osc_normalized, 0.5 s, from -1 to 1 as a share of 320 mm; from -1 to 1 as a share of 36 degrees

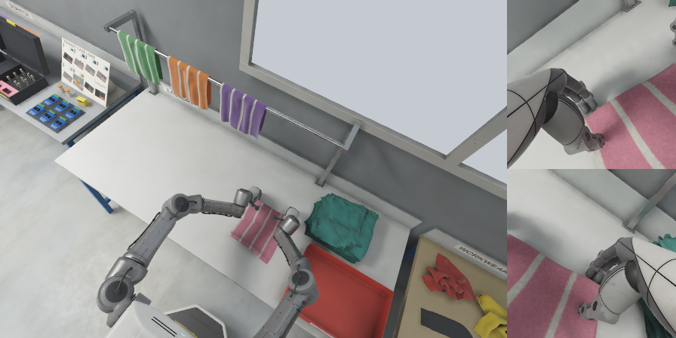R 846 -119 17, 0 9 -100, 100 1 0, 44, tips 14 21 134, 25 81 135, 7 80 135, -11 81 131. L 839 83 23, 1 -9 -100, -100 0 -1, 43, tips 14 -21 134, 25 -81 135, 6 -80 135, -12 -81 132. Base. Camera 165 -131 1461, 50 20 -84, 51 -85 11

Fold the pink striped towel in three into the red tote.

[-0.003, 0.000, -0.012, 0.000, 0.000, 0.000, 0.88, 0.009, 0.095, -0.026, -0.003, -0.052, -0.010, -0.003, -0.031, -0.008, 0.000, -0.019, 0.000, 0.001, 0.002, -0.021, 0.000, 0.000, 0.000, 0.28, 0.000, -0.019, -0.001, 0.000, 0.007, 0.000, 0.000, 0.004, 0.000, 0.000, 0.006, 0.000, 0.000, 0.000, 0.000]
